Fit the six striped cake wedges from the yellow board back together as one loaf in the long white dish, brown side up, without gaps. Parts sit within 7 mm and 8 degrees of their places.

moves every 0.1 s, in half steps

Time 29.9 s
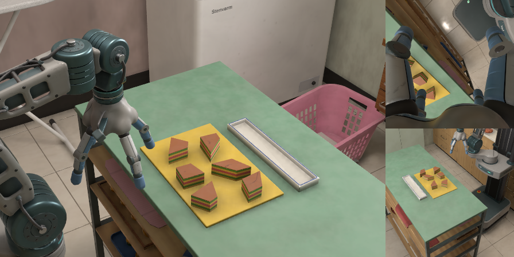C536 R462695488500600500436500577160t500407658i593500658m500593658r407500658e406639444

hold
B505500501
B516500505
B531500510
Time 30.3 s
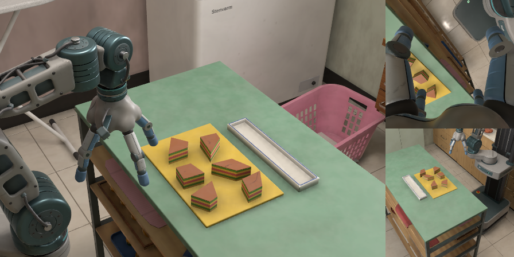C536 R465695491500600500436500577160t500407658i593500658m500593658r407500658e408639446

B544501514
B551501516
B554501516
B551501515
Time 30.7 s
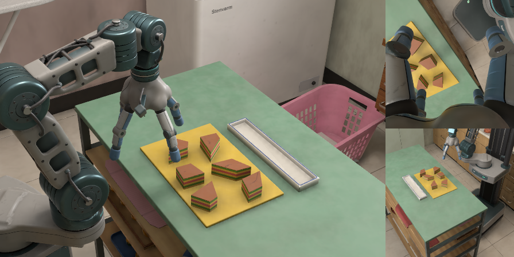C536 R481695511500600500432500573160t500407658i593500658m500593658r407500658e425639462

B544501513
B532500508
B517500504
hold
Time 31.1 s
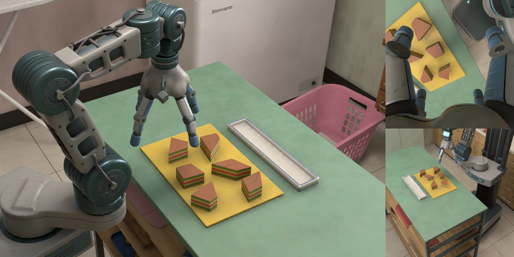C536 R488695521500600500430500572160t500407658i593500658m500593658r407500658e436639473

hold
hold
hold
hold
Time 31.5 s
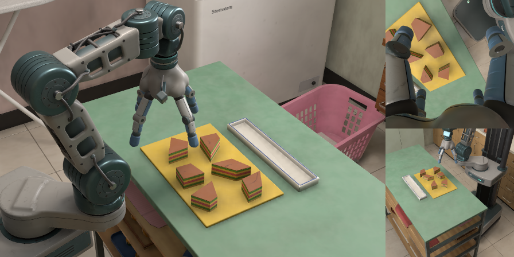C536 R488695521500600500430500572160t500407658i593500658m500593658r407500658e436639473

hold
Ri503500499r497500499
Ri511500495r489500495
Ri521500488r479500488
Ri519500489r481500489
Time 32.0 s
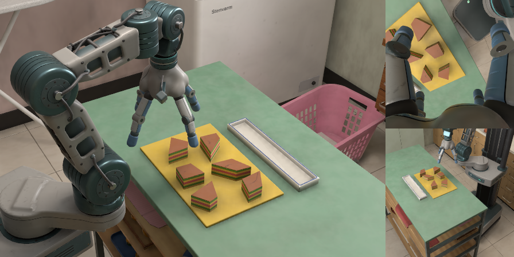C536 R488695521500600500430500572160t500407658i604500653m500593658r396500653e436639473

Ri514500490r486500490
Ri513500490r487500490
hold
hold
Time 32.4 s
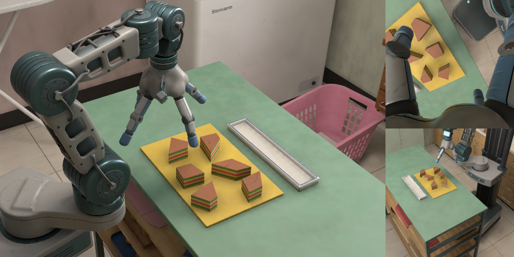C536 R488695521500600500430500572160t500407658i622500640m500593658r378500640e436639473

R501502502500502500500t500501500m500499500
R508514510500516500500t500512500i501500499m500488500r499500499e490506524
R515528522500532500500e492506539
R524540537500548500500t500511499m500489499e507498545
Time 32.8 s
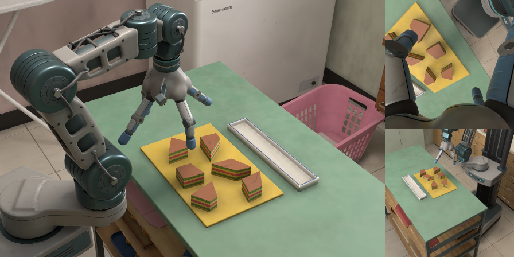C536 R490699523499600500439500579148t500417658i624500638m500584658r376500638e435639477

R533546543500562500500t500511499m500490499e523490549
R539554551500574500500t500512500m500489500e532486555
R540556557499580498500t500513500m500488500
R541552558499580498500t500513500m500488500
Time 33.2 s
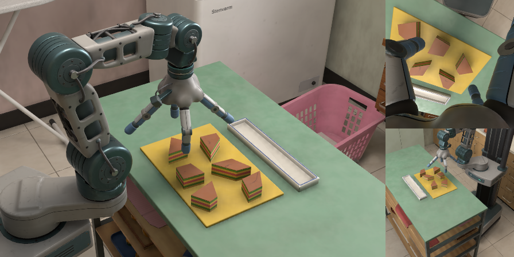C536 R498710534499600500488500599121t500431657i624500638m500571658r376500638e442637490

R542548556500580498500t500512500m500488500
R542542556502582499500t500512500m500488500
R543536558500582498500t500512500m500488500
R543530560500582498500t500512500m500488500
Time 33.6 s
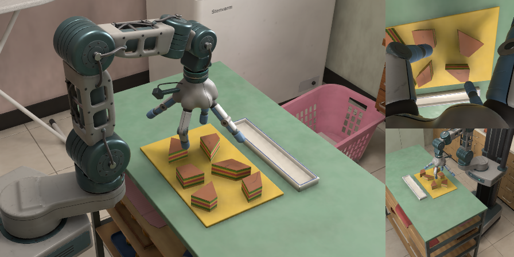C536 R507719546499600500547501588090t500447657i624500638m500557658r376500638e451635504

R541526558500580498500t500510500m500488500
R537518550500572498500t500505500m500489500
R533512543500562498500t500503500m500495500
R525506533502548499500t500503499m500496499
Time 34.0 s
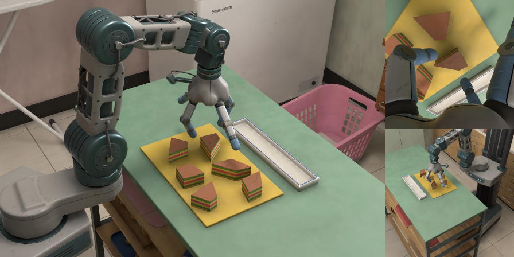C536 R515723557499600499586501551069t500456657i624500638m500545658r376500638e460637517

R517502523502532499500t500510498i498500502m500487497r502500502
R509500513500516498500t500503500i499500500m500494499r501500500
Rt500497501m500502501
Ri501500499r499500499
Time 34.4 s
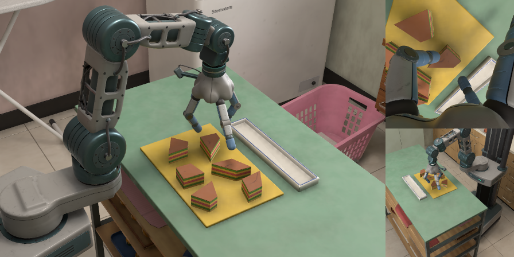C536 R517724560500600500593501537058t500461657i623500639m500538657r377500639e461637520

hold
R500502500
R498514500
R497530497
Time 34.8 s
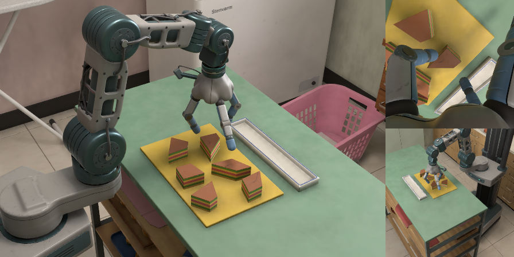C536 R517725560500600500593500537066t500458657i624500638m500542658r376500638e461637520

R499540498
R500542500
R498538500
R498530500
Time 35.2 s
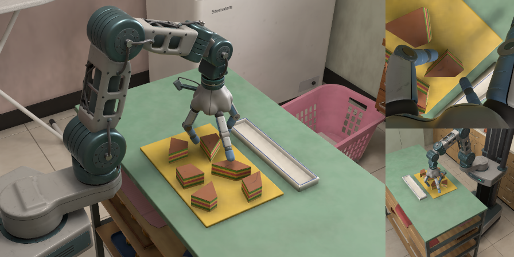C536 R517734560500600500593500537066t500458657i624500638m500543658r376500638e464638521

R500516500
hold
R500500500
hold
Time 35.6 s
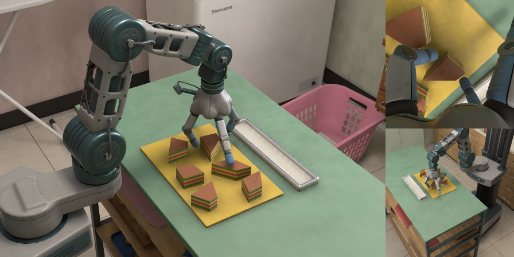C536 R517736560500600500593500537066t500458657i624500638m500543658r376500638e464638522

Rt500510500i505500495m500490500r495500495
Rt500512500
Rm500490500
hold
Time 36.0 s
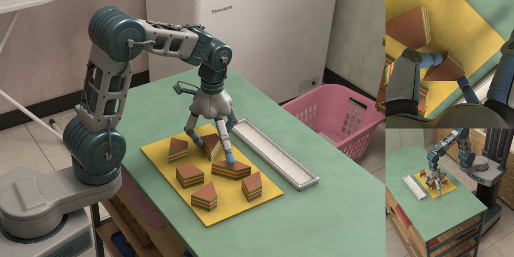C536 R517736560500600500593500537045t500468658i628500634m500533658r372500634e464638522

Rm500496500
Rt500502500m500494499
Rt500503499m500492498
Rt500505499m500491497
Rt500506498m500490496
hold
Rt500507497m500490495
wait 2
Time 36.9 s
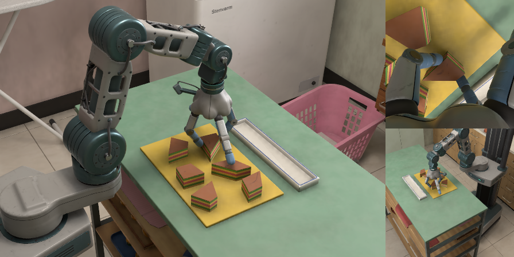C536 R517736560500600500593500537043t500469657i628500634m500532657r372500634e464638522

R500486500
R500470500
R500454500
R503444503500498500500
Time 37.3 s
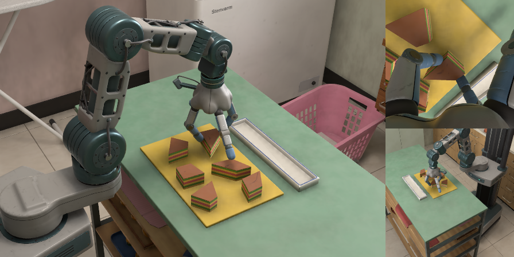C536 R517730560500600500593500537043t500469657i629500634m500532657r372500634e462638521

R517452516500496500500
R535470533500492500500
R558488556500488500500
R572498567500486500500
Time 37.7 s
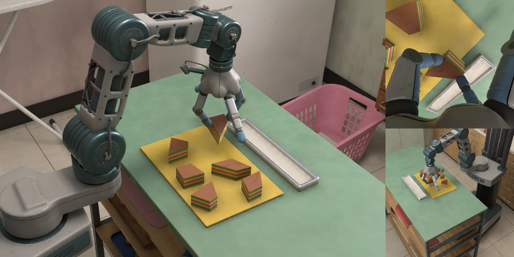C536 R524723567500600500590500543043t500469657i629500634m500532657r372500634e467640525

R574504570500486500500
R568508566500486498500
R555510553500488498500
R538510536500492498500
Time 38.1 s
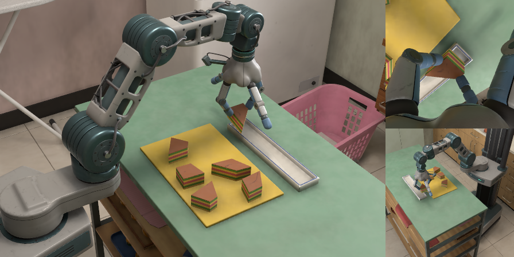C536 R538724581499600499586501552043t500469657i629500634m500532657r372500634e481651538

R520506517
hold
hold
hold
